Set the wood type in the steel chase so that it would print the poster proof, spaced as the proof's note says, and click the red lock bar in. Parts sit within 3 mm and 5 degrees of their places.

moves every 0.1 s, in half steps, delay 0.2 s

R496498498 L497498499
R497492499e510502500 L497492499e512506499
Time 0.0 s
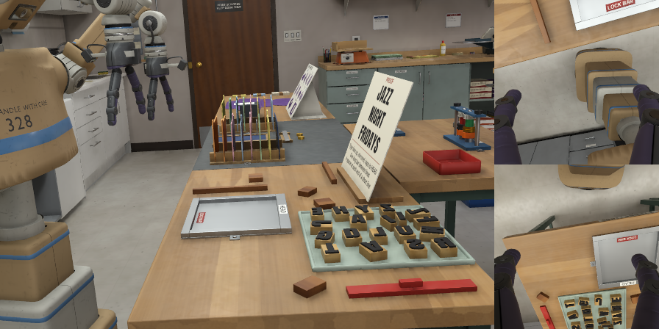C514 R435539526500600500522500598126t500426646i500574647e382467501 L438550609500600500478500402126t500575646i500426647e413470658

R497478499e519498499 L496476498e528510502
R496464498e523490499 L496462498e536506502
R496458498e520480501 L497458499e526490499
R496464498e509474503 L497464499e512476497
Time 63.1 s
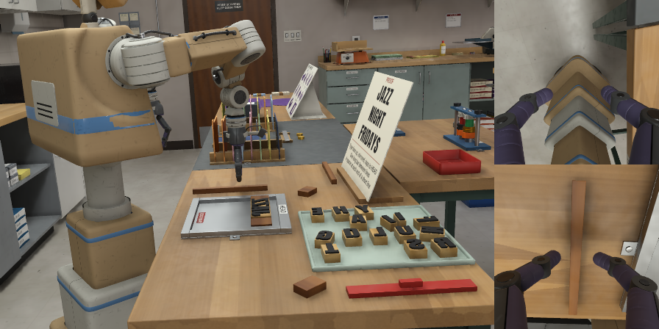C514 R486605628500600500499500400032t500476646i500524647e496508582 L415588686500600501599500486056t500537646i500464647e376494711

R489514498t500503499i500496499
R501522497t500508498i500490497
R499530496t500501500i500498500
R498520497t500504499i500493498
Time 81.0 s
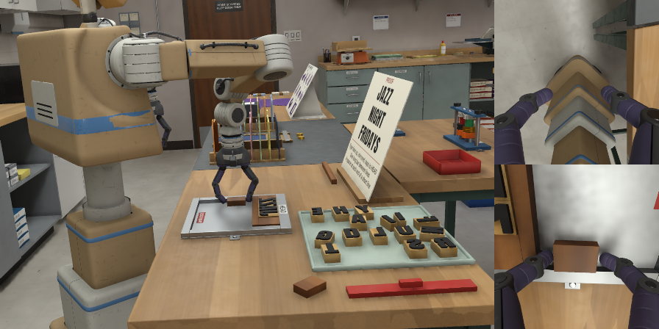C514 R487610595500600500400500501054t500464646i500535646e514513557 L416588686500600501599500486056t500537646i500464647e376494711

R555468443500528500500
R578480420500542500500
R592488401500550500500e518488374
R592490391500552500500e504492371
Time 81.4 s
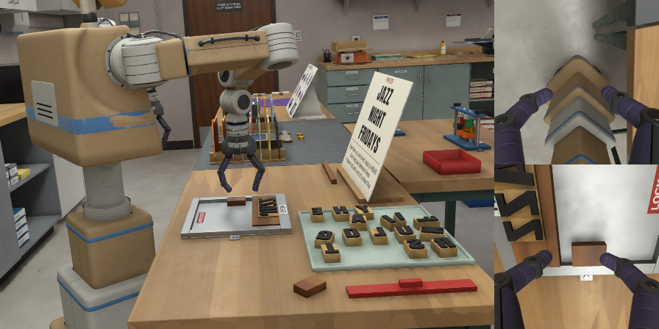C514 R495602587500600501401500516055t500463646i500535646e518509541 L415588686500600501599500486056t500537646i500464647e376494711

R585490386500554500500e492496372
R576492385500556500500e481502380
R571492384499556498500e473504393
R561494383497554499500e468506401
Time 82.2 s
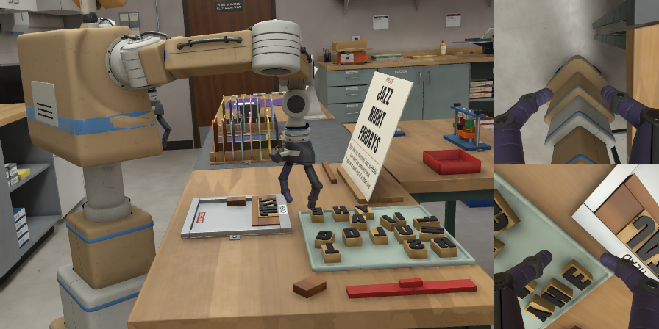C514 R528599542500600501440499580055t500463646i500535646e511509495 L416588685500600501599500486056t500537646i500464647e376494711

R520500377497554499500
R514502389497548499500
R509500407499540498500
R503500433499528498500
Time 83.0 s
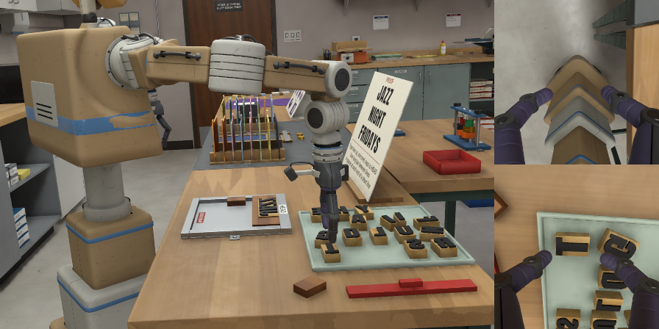C514 R537600500500600501499499600055t500463646i500535646e494514473 L416588685500600501599500486056t500537646i500464647e376494711

R498498501
hold
hold
hold
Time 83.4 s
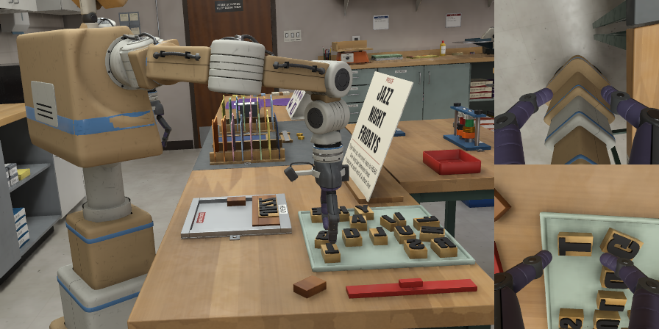C514 R537601499500600500500500600055t500463646i500535646e494514473 L416588685500600501599500486056t500537646i500464647e376494711

hold
R497494502
R498494504
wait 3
R489510495
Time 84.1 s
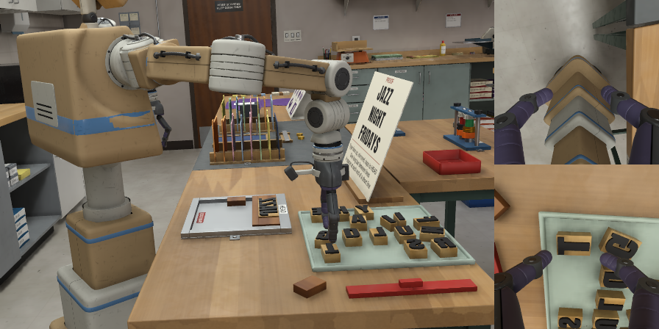C514 R537600500500600500500500600055t500463646i500535646e494514473 L416588685500600501599500486056t500537646i500464647e376494711

R484524491
R487524492502498499500
R493516497
R498520501500500500500
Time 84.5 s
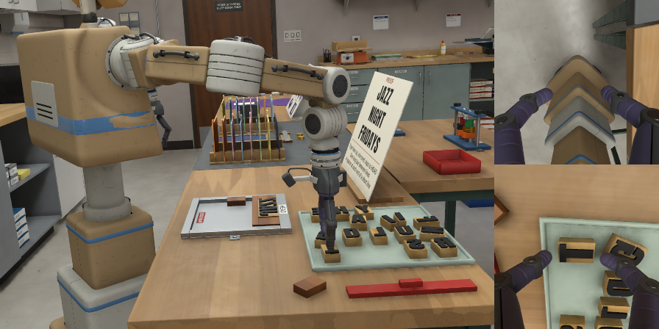C514 R535604498500600500499500600055t500463646i500535646e493515472 L416588685500600501599500486056t500537646i500464647e376494711

R498526501
R497520499
R496508501
hold
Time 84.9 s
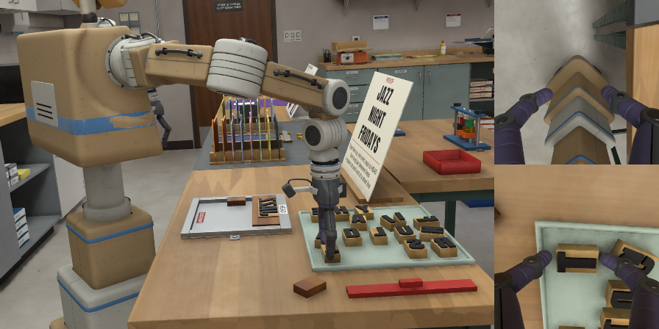C514 R535609498500600500499500600055t500463646i500535646e494515473 L416588685500600501599500486056t500537646i500464647e376494711

hold
hold
Rt500506500i500496500
Rt500510500
Rt500505500i500496500
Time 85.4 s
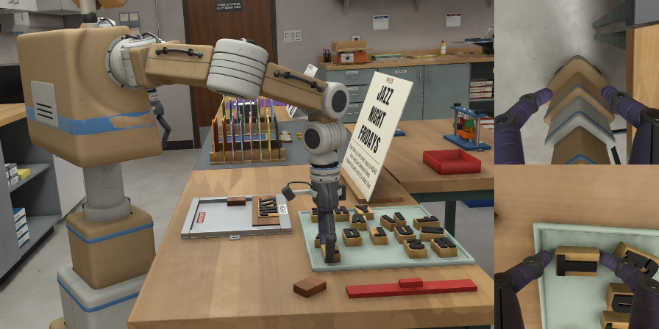C514 R535610499500600500499500600054t500464646i500535646e495515473 L416588685500600501599500486056t500537646i500464647e376494711

Rt500499500i500500501
Rt500502499i500493499
Rt500508498i500487497
R498492501t500512498i500483496
R497472499
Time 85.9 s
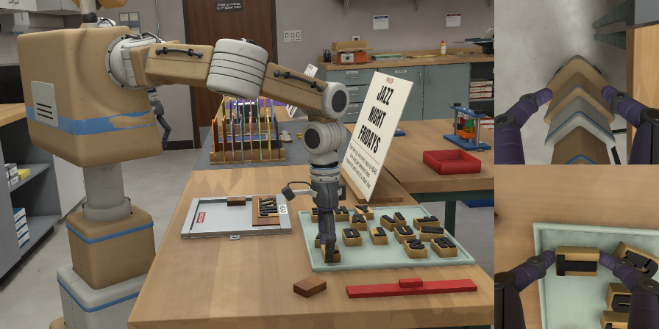C514 R535610499500600500499500600048t500468646i500532647e495515473 L416588685500600501599500486056t500537646i500464647e376494711

R497452502500498500500t500512498i500484497
R495454521500490500500
R493466546500478500500
R488480574500466500500i500483496
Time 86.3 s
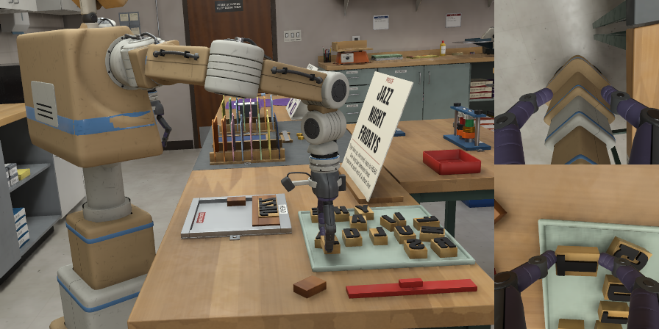C514 R535603500500600500496500600045t500470646i500532646e493515472 L416588685500600501599500486056t500537646i500464647e376494711

R481486593500456500500
R474490603500450500500
R465492609500446500500e550480555 Le502498499
R458494609500446500500e551476564
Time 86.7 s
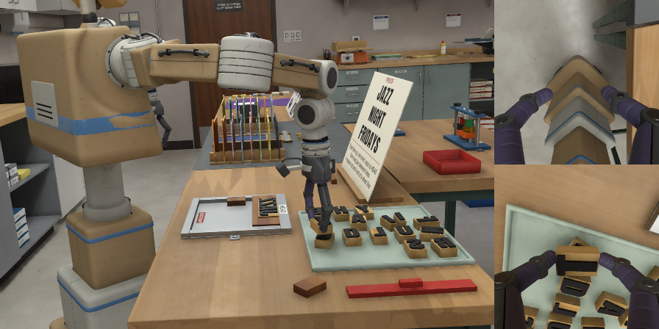C514 R532600516501600500470500595045t500470646i500532646e498514477 L416588685500600501599500486056t500537646i500464647e376494711

R454494607501446502500
R447496607501446502500
R440496607501446502500
R433498604503446501500
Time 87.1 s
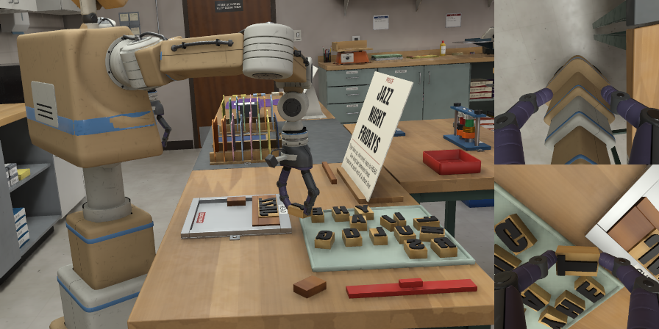C514 R523600539500600500434501575045t500470646i500532646e509509490 L416588685500600501599500486056t500537646i500464647e376494711

R426500604503444501500e534492613
R420502603501446502500e529492623
R417502598501446502500e516498630
R415504592501450502500e507502626
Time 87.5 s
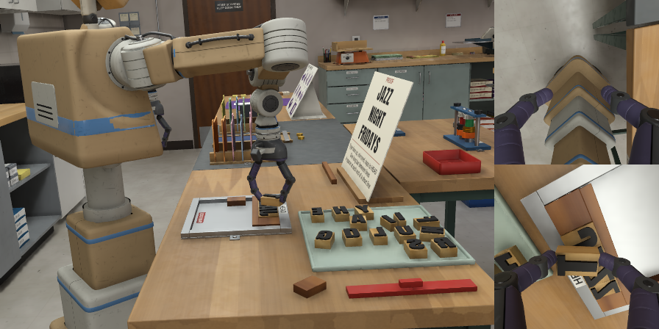C514 R506600564500600500408500539045t500470646i500532646e519507519 L416588685500600501599500486056t500537646i500464647e376494710

R420504581500456500500
R439502559502466499500
R455502540503476501500
R478500517501490502500
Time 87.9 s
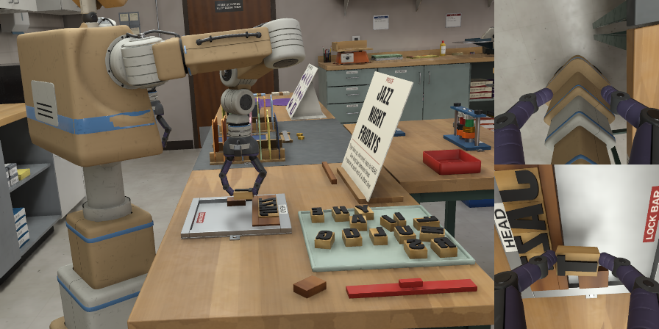C514 R489602582501600500400501506045t500470646i500532646e517508544 L416588686500600501599500486056t500537646i500464647e376494711

hold
hold
hold
hold
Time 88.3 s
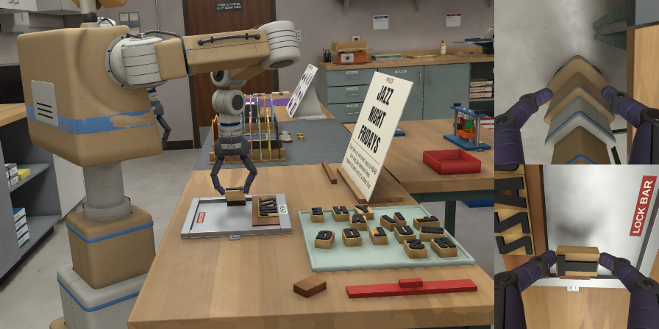C514 R487602584500600500400500502045t500470646i500532646e517508548 L416588685500600501599500486056t500537646i500464647e376494711

hold
hold
R501498494
hold
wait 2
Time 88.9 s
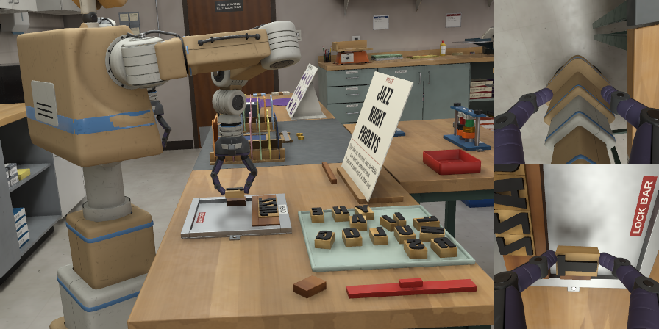C514 R487602584500600500400500502045t500470646i500532646e517508547 L416588686500600501599500486056t500537646i500464647e376494711

R499520498503498501500
R497538499504498499500
R498534501
R499522503
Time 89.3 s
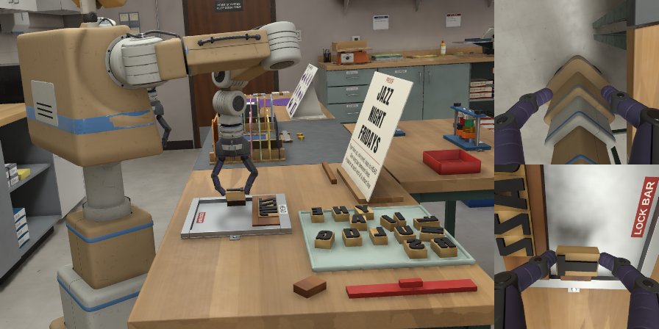C514 R487605584500600501400500501045t500470646i500532646e517512547 L415588686500600501599500486056t500537646i500464647e376494711

R499514503
R498508501
hold
hold
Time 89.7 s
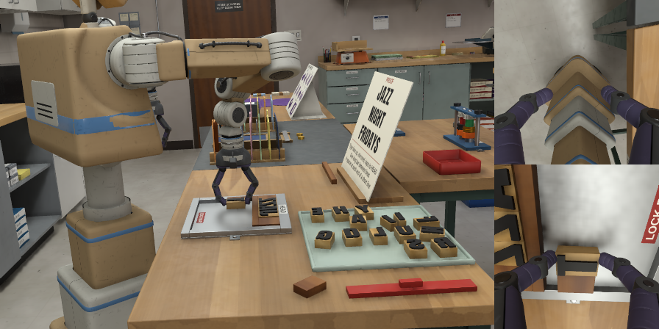C514 R487610585500600502400500501045t500470646i500532646e517515548 L416588686500600501599500486056t500537646i500464647e376494711

Rt500508498i500487498
Rt500503499i500496499
Rt500499500i500501500
Rt500497500i500503500
Rt500496500i500504500
hold
R499498498t500497500i500501500
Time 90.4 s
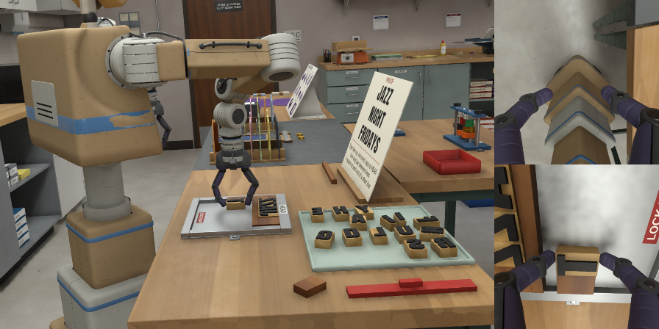C514 R487610585500600502400500501051t500467646i500534646e517515548 L416588686500600501599500486056t500537646i500464647e376494711

hold
R499496498
R499478498
R502460496500496500500
R518454488500484500500
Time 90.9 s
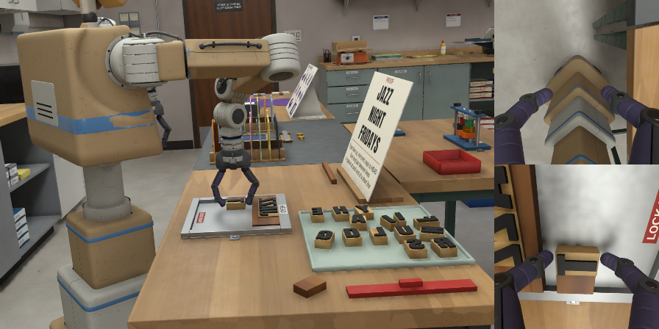C514 R487609585500600502400500501055t500464646i500536646e517514548 L416588686500600501599500486056t500537646i500464647e376494711

R541458479500468500500
R569466467500450500500e506464435
R590476458499436498500
R600482451499428498500
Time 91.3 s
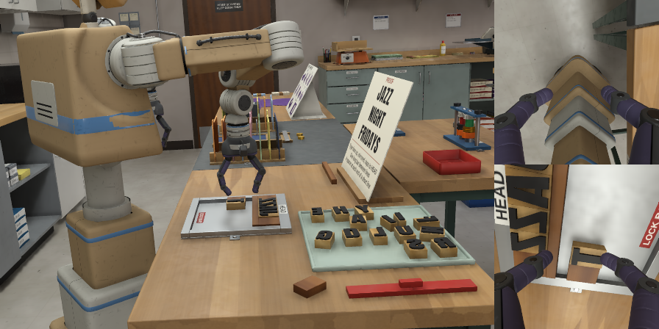C514 R493601582500600502401500484055t500464646i500536646e518509542 L415588686500600501599500486056t500537646i500464647e376494711

R603486449497424499500
R606490449499420498500
R609494450499418498500
R609498450499420496500
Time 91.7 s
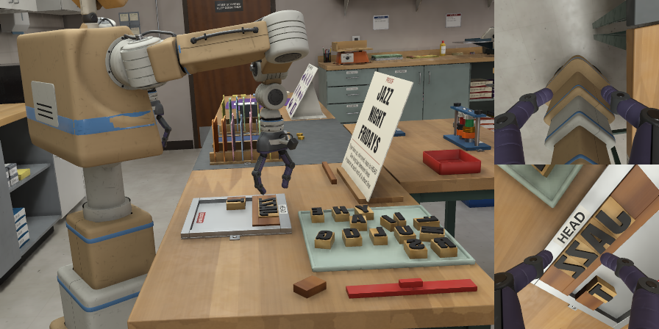C514 R519598571499600501429500430055t500464646i500536646e519503522 L416588685500600501599500486056t500537646i500464647e376494711

R607502451499420496500
R597506453499426496500
R587508457499432496500e503514515
R567508466498448497500e505518514
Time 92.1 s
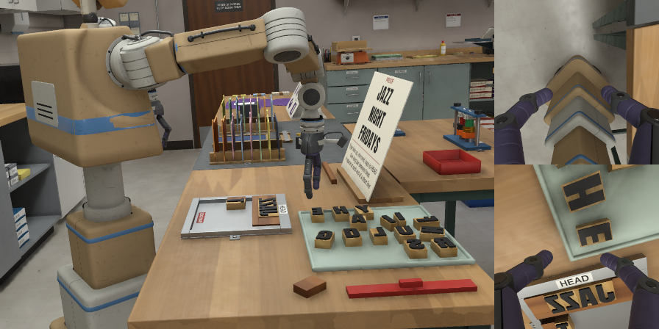C514 R539598562499600501472500404055t500464646i500536646e518503519 L416588685500600501599500486056t500537646i500464647e376494711

R541506479499466498500e504518517
R520502491501482497500e503508508
hold
hold
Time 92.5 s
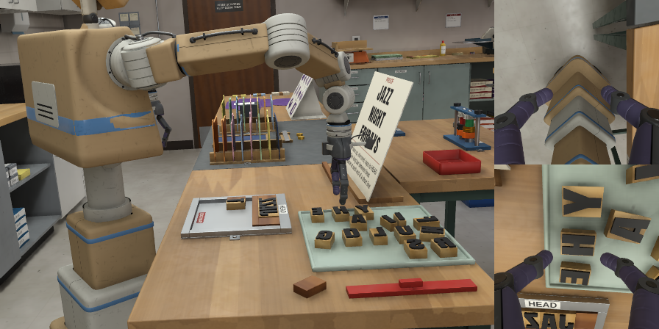C514 R553600556499600500505500400055t500464646i500536646e519506520 L416588685500600501599500486056t500537646i500464647e376494711

hold
R497496499
hold
R496496501
hold
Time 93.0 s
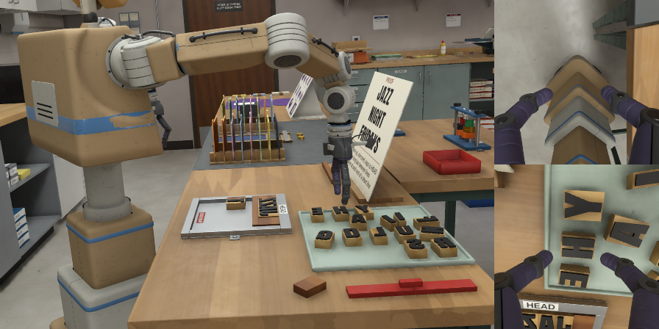C514 R553600556500600501506501400055t500464646i500536646e519506520 L416588685500600501599500486056t500537646i500464647e376494711

R496496501
hold
hold
R497518495498504501500
R498538494498508501500
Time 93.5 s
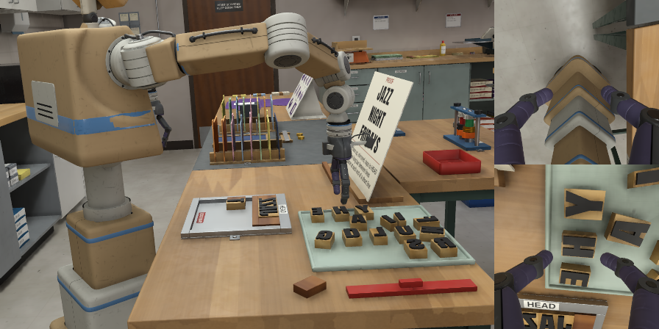C514 R552600556500600501506500400055t500464646i500536646e519506520 L416588685500600501599500486056t500537646i500464647e376494711

R498544497
R496538498500504500500
R496520498
hold
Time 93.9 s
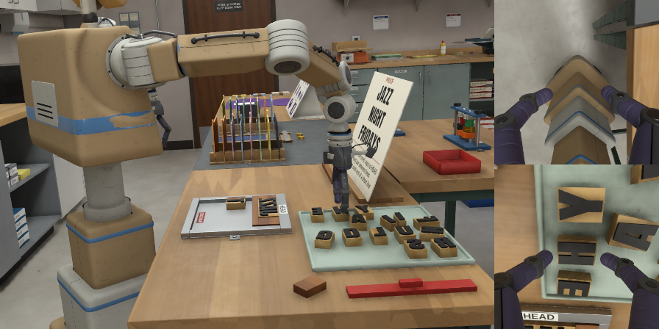C514 R552608555499600500502500400055t500464646i500536646e519511522 L416588685500600501599500486056t500537646i500464647e376494711

hold
hold
Rt500505500i500495500
hold
Rt500505500i500495500
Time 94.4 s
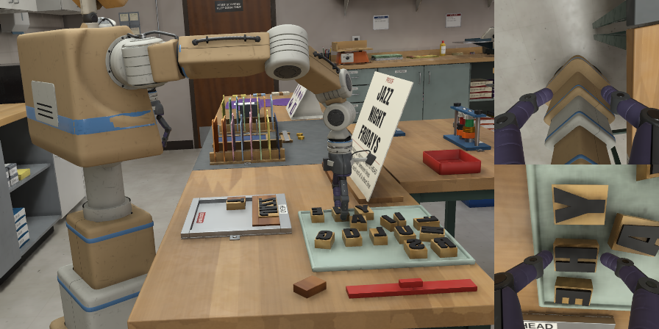C514 R552610555500600500502500400055t500464646i500536646e519512522 L416588685500600501599500486056t500537646i500464647e376494711

Rt500501500i500499500
Rt500504499i500494499
Rt500508498i500487497
Rt500511497i500482496
hold
R497484499t500512498
R497462499
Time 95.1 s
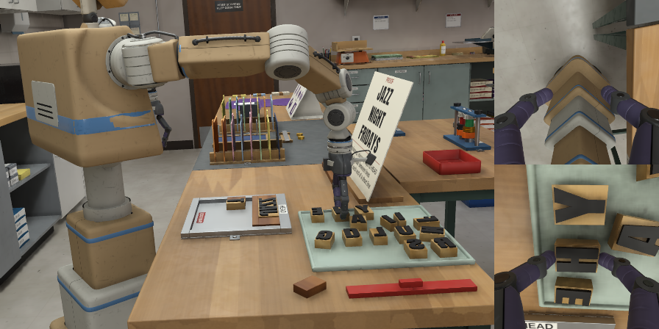C514 R552610555500600500502500400046t500469646i500531646e519511522 L416588685500600501599500486056t500537646i500464647e376494711

R485450506499508498500
R460454513500526500500
R428464523500548500500
R397476534498568501500
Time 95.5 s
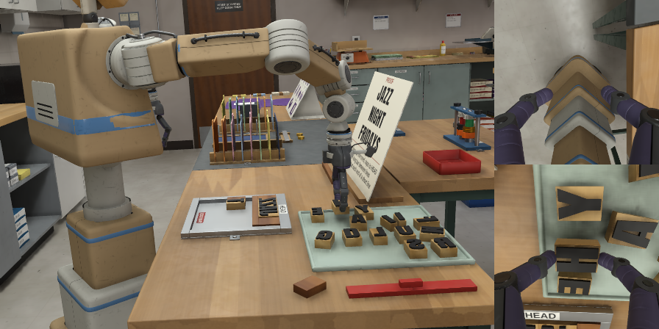C514 R551604556500600500499500400045t500469646i500531646e519508520 L416588685500600501599500486056t500537646i500464647e376494711

R378484542498584501500
R368490544501592502500e501494516
R364498545501594502500e507490534
R359504546499596503500e509500559
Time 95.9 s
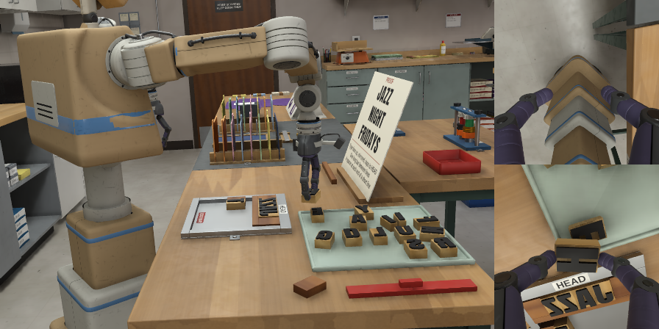C514 R528598564501600499446500416045t500469646i500531646e518506517 L416588685500600501599500486056t500537646i500464647e376494711

R368510544499590503500e507516578
R377514540501584502500e502508591
R401514532502568503500e496500583
R428512523502550503500
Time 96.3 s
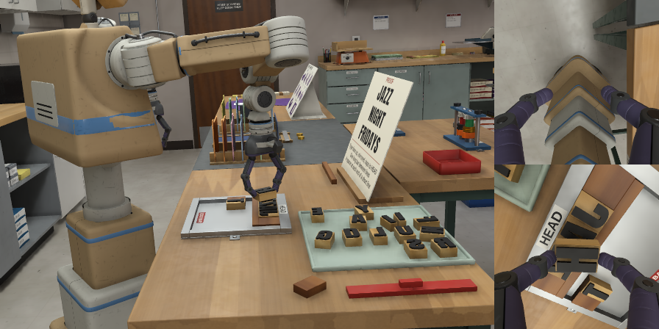C514 R500600573501600500405501469045t500469646i500531646e519507533 L416588685500600501599500486056t500537646i500464647e376494711

R456508513499530503500
R481502504499512503500
R494498499
hold
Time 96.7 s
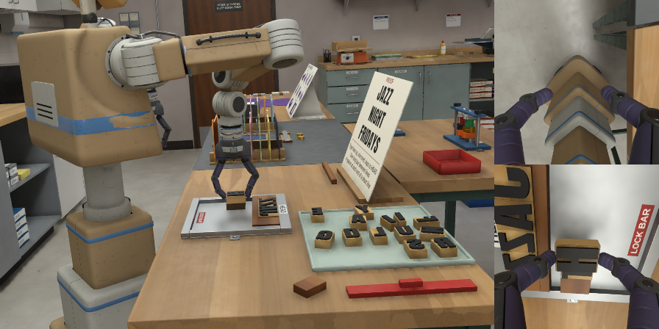C514 R487602577500600500400500499045t500469646i500531646e518508542 L416588686500600501599500486056t500537646i500464647e376494711

hold
hold
hold
R499500498
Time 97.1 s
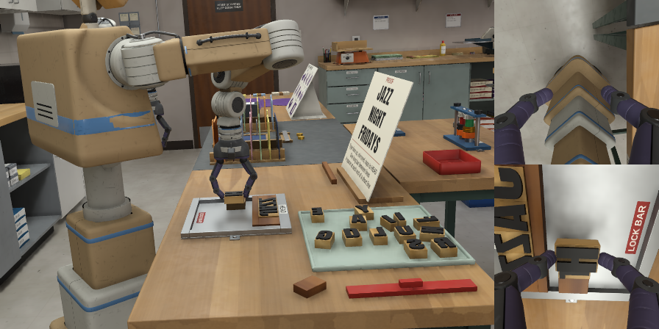C514 R486602577499600500400499500045t500469646i500531646e518508542 L416588686500600501599500486056t500537646i500464647e376494711

R502500499
hold
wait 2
R497512499501502497500
R498524501
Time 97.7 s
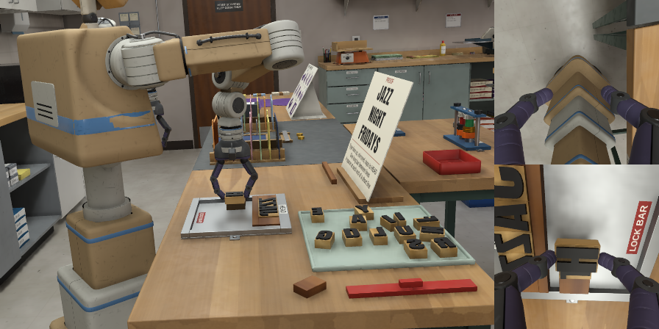C514 R487603577499600500400499500045t500469646i500531646e518508542 L416588686500600501599500486056t500537646i500464647e376494711

R499528503
R499526503
R498520501
R498510501
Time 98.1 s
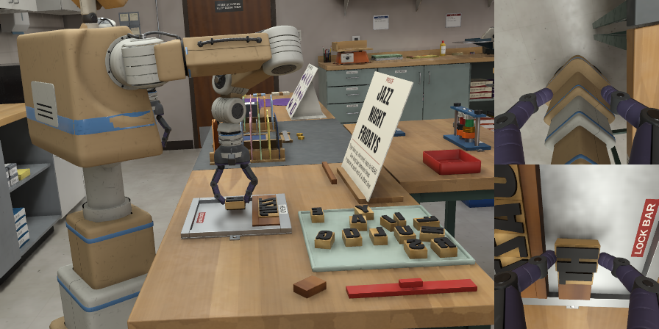C514 R487607578500600500400500501045t500469646i500531646e518512544 L416588686500600501599500486056t500537646i500464647e376494711

hold
hold
Rt500508498i500487497
Rt500503499i500496499
Rt500499500i500501500
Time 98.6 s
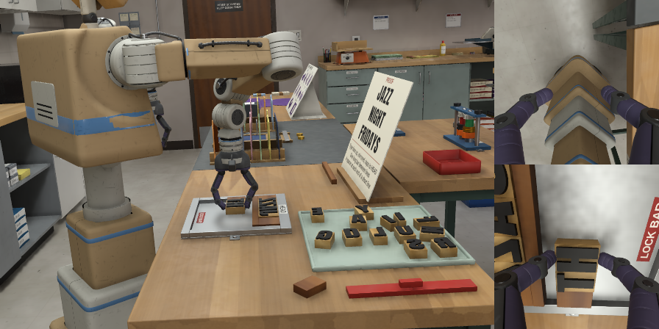C514 R487610578500600500400500501047t500468646i500532646e518514544 L416588685500600501599500486056t500537646i500464647e376494711

Rt500497500i500503500
Rt500496500i500504500
hold
Rt500497500i500502500
hold
R498496497t500499500
R498478497
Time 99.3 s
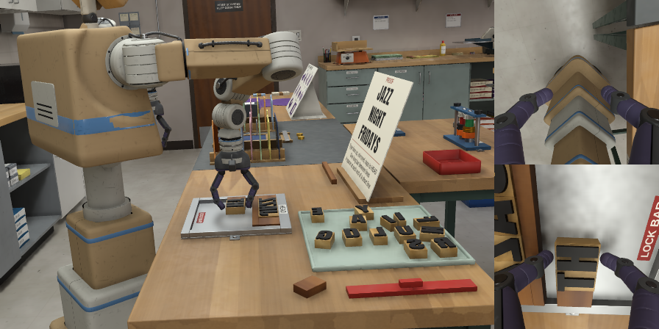C514 R487610578500600500400500501055t500464646i500536646e518514544 L416588686500600501599500486056t500537646i500464647e376494711

R501460494500504500500
R517454479500518500500
R537456458500536500500
R559466433500558500500e505474397
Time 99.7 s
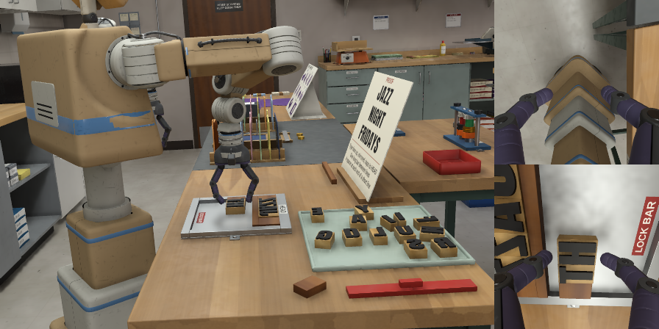C514 R488604577501600500400501507055t500464646i500536646e518510541 L416588686500600501599500486056t500537646i500464647e376494711

R574478413500574500500e496480374
R583484402500584500500
R584486396500590500500
R582490393500592500500
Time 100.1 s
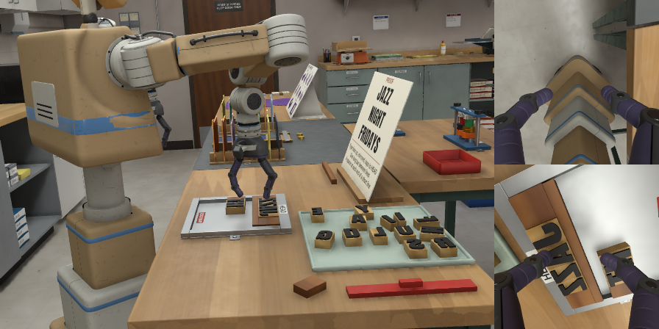C514 R501599563501600501412500548055t500464646i500536646e519506522 L416588685500600501599500486056t500537646i500464647e376494711

R579494395499590498500
R576498392497592499500
R574502391497592499500
R565506400499584498500
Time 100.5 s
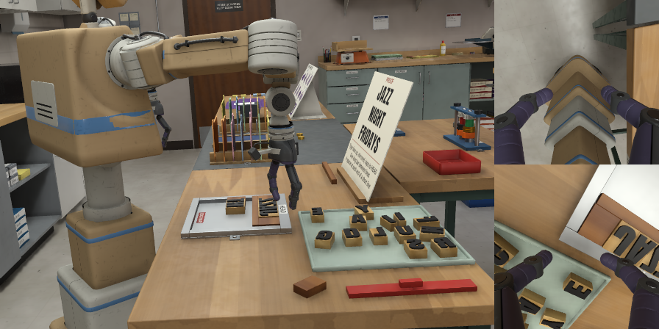C514 R521597537500600501471499596055t500464646i500536646e508509490 L416588685500600501599500486056t500537646i500464647e376494711

R555508414499572498500
R541506433499556498500
R527504455499538498500
R513502479499518498500
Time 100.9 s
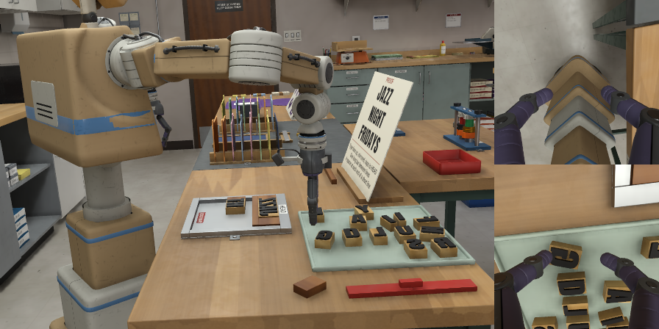C514 R534600519499600501526499597055t500463646i500536646e502512481 L416588685500600501599500486056t500537646i500464647e376494711

hold
R498496501
R498496501499500498500
hold
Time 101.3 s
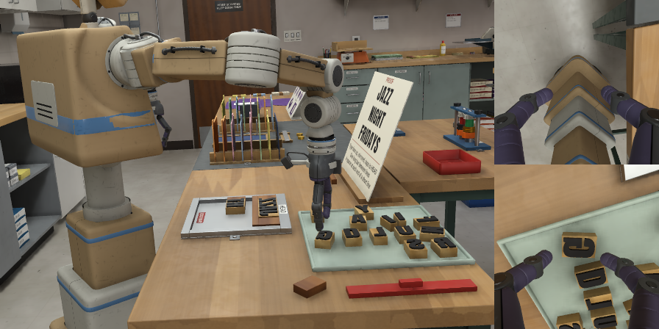C514 R536600516500600500533500594055t500463646i500536646e501512480 L416588685500600501599500486056t500537646i500464647e376494711

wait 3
R496496501
hold
R497496502
hold
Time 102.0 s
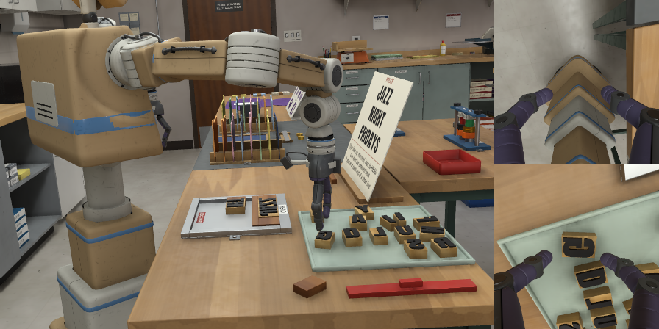C514 R536600516500600500534500594055t500463646i500536646e501512480 L416588685500600501599500486056t500537646i500464647e376494711

hold
R497496499
R498506501
R501526502498498501500
R501540502
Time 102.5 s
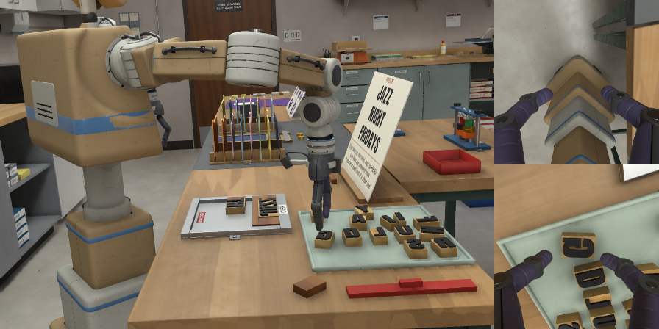C514 R536600516500600500534500594055t500463646i500536646e501512480 L416588685500600501599500486056t500537646i500464647e376494711

R498542501
R497530499
R497512499
hold
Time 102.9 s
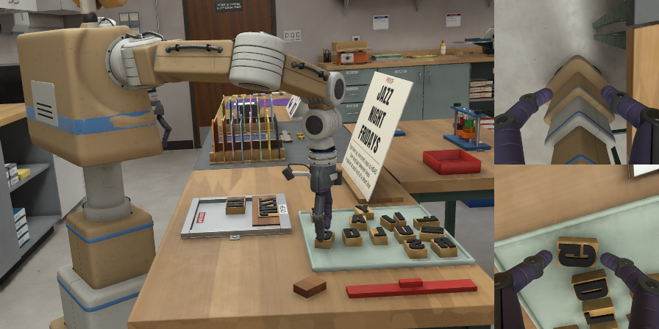C514 R536608517499600499533501595055t500463646i500536646e504514483 L416588685500600501599500486056t500537646i500464647e376494711

hold
hold
Rt500505500i500495500
hold
Rt500505500
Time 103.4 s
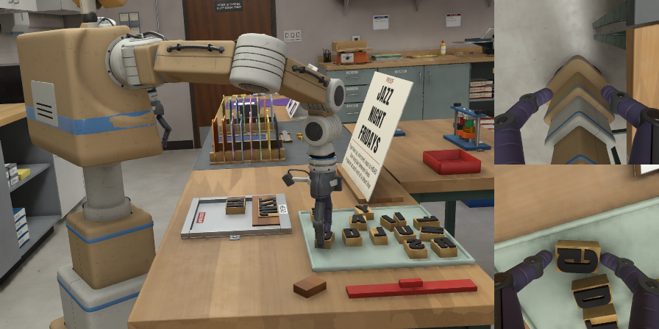C514 R536610516500600499533501594055t500464646i500536646e504514483 L416588685500600501599500486056t500537646i500464647e376494711

Rt500505500i500495500
Rt500504499i500495499
Rt500507498i500488497
Rt500511497i500482496
Ri500483496
R497482499i500483496
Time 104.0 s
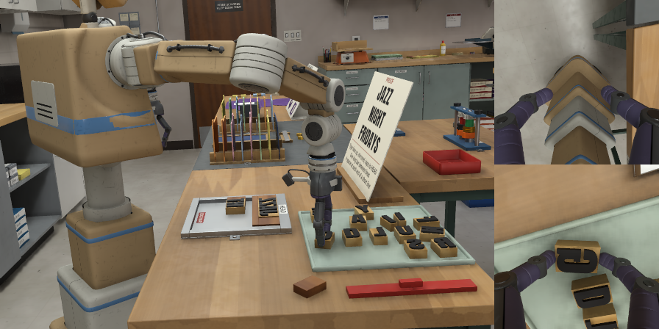C514 R536610516500600499533501594047t500468646i500532646e504514483 L416588685500600501599500486056t500537646i500464647e376494711

R498460501t500512497
R495452506500492500500
R487460513500474500500
R480472521500450500500e503486505 Le503500498
